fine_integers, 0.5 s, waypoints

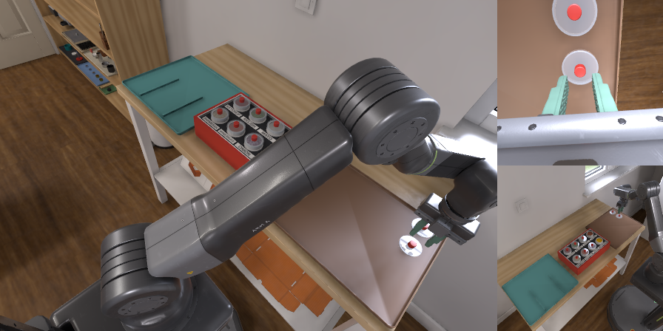R 623 -335 67, 0 0 -100, 1 -100 0, 30. Base. Camera 58 -218 689, 48 42 -77, 72 -69 7
62317,-33512,6731,-31398,-88,16,3033,0,0,0

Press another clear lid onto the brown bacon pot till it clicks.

62261,-33465,4173,-31390,-88,20,3033,4,-6,1
